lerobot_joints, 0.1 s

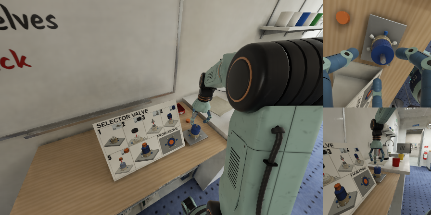R joints 37 8 106 7 58 157, 341 -253 141, 1 1 -100, -95 31 0, 70, tips 0 -43 146, 37 22 147, -37 22 147. Torso joints 230. Base. Camera 48 167 609, 67 -39 -63, -50 -86 0
{"j1.pos": 37.2, "j2.pos": 8.2, "j3.pos": 105.8, "j4.pos": 7.4, "j5.pos": 58.5, "j6.pos": 157.3, "grip.pos": 49, "thumb_x.pos": 0.0, "thumb_y.pos": -43.2, "thumb_z.pos": 146.4, "index_x.pos": 37.2, "index_y.pos": 21.6, "index_z.pos": 146.7, "middle_x.pos": -37.5, "middle_y.pos": 21.6, "middle_z.pos": 146.8, "t1.pos": 230.0, "forward.pos": 0.0, "left.pos": 0.0, "turn_left.pos": 0.0}

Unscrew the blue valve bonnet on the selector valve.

{"j1.pos": 37.1, "j2.pos": 6.9, "j3.pos": 108.5, "j4.pos": 6.9, "j5.pos": 57.4, "j6.pos": 167.0, "grip.pos": 50, "thumb_x.pos": 0.0, "thumb_y.pos": -43.5, "thumb_z.pos": 146.5, "index_x.pos": 37.6, "index_y.pos": 22.0, "index_z.pos": 146.7, "middle_x.pos": -37.8, "middle_y.pos": 22.0, "middle_z.pos": 146.7, "t1.pos": 230.0, "forward.pos": 0.0, "left.pos": 0.0, "turn_left.pos": 0.0}
